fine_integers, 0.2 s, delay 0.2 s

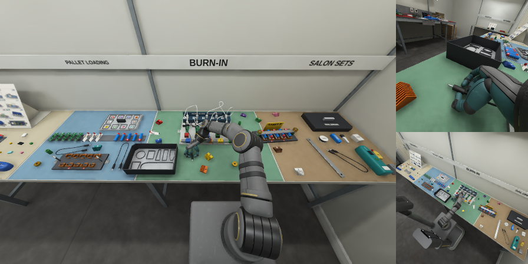R 438 194 -1, -54 -5 -84, -10 99 0, 9, tips 14 24 91, 15 55 91, 5 37 62. Base. Head 0 48. Camera 19 159 698, 67 0 -74, 0 -100 0
43796,19392,-91,1300,-25697,376,921,1418,2424,9077,1472,5537,9122,506,3674,6231,0,0,0,0,8392

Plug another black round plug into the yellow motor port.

43798,19403,-81,1298,-25695,375,279,1418,2825,9077,1471,4989,9153,501,3682,6250,2,-6,1,-6,8393
